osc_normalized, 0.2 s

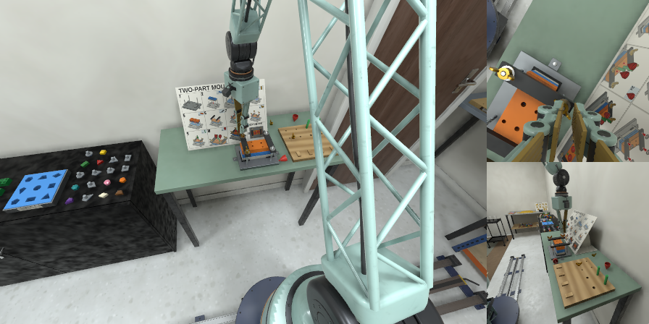R 739 65 150, 1 0 -100, 92 40 1, 15. Camera 56 195 726, 63 -13 -76, -20 -98 0

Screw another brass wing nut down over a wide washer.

[-0.029, -0.012, -0.014, 0.000, 0.000, 0.000, 0.61]
